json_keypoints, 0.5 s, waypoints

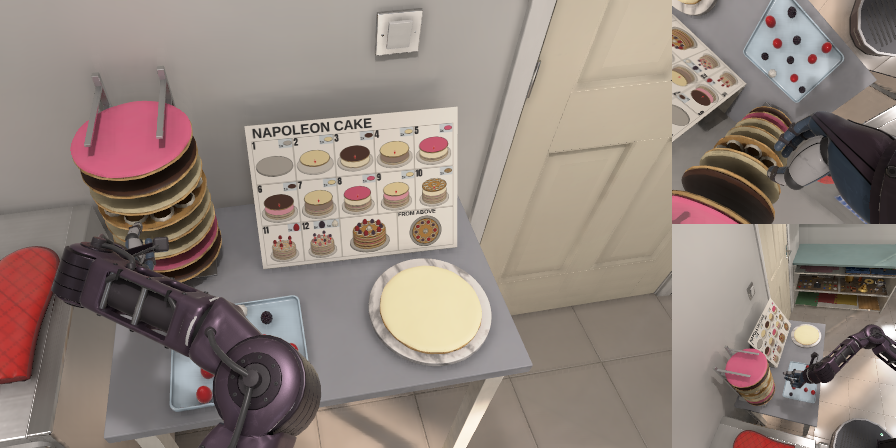R 637 -16 1093, 96 21 -16, -16 -3 -99, 19, tips 13 23 104, 20 55 105, 6 55 105, -9 34 56, -18 33 50. Base. Camera 140 -344 1721, 65 4 -76, 5 -100 -1
{"arm": {"points": [521.5, -40.9, 1112.5, 640.5, -15.7, 1112.1, 634.1, -16.9, 1073.3], "thumb": [12.9, 23.2, 104.5], "index": [20.3, 55.1, 105.0], "middle": [5.7, 55.0, 105.5], "ring": [-8.5, 33.8, 55.6], "little": [-18.1, 32.9, 49.8]}, "base": [0.0, 0.0, 0.000]}

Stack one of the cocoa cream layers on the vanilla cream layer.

{"arm": {"points": [598.4, -14.8, 1113.3, 716.9, 12.4, 1116.6, 711.7, 11.2, 1077.7], "thumb": [13.1, 23.6, 104.5], "index": [20.3, 55.0, 105.0], "middle": [5.8, 55.0, 104.9], "ring": [-8.6, 34.3, 55.5], "little": [-17.7, 32.5, 49.5]}}
